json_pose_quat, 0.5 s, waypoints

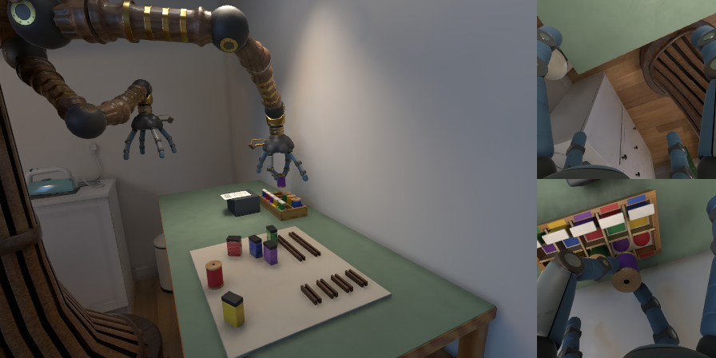R 799 -344 140, 11 5 -99, 98 13 12, 34, tips 0 -27 179, 124 0 173, 0 27 179, -123 0 174. L 448 139 252, 0 0 -100, 0 -100 0, 195, tips 0 110 179, 110 0 179, 0 -110 179, -110 0 179. Base. Camera -55 -1157 409, 67 70 -24, 71 -70 -5
{"right": {"position": [0.799, -0.344, 0.140], "rotation": [0.027, 0.659, 0.750, 0.056], "gripper": 0.034, "thumb": [0.000, -0.027, 0.179], "index": [0.124, 0.000, 0.173], "middle": [0.000, 0.027, 0.179], "ring": [-0.123, 0.000, 0.174]}, "left": {"position": [0.448, 0.139, 0.252], "rotation": [0.001, -1.000, 0.000, 0.001], "gripper": 0.195, "thumb": [0.000, 0.110, 0.179], "index": [0.110, 0.000, 0.179], "middle": [0.000, -0.110, 0.179], "ring": [-0.110, 0.000, 0.179]}, "base": [0.000, 0.000, 0.000]}

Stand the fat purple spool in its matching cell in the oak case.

{"right": {"position": [0.799, -0.345, 0.120], "rotation": [0.031, 0.662, 0.747, 0.061], "gripper": 0.019, "thumb": [0.000, -0.024, 0.177], "index": [0.125, 0.000, 0.173], "middle": [0.000, 0.021, 0.176]}, "left": {"position": [0.447, 0.139, 0.252], "rotation": [0.001, -1.000, 0.000, 0.000]}, "base": [0.000, 0.000, 0.001]}
